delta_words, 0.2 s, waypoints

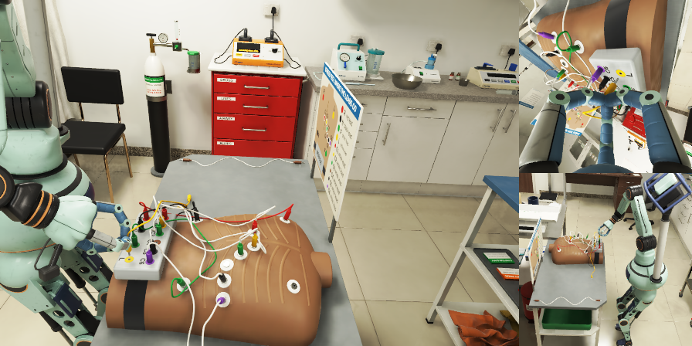R -228 465 512, 64 68 37, -62 17 77, 0, tips 0 -9 133, 6 3 131, -6 6 134. Base. Camera 631, 3 50 86, 100 -6 0

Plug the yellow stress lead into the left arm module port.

R left 1 near 1 close 1t500507495i494497496m509492492 B500500500
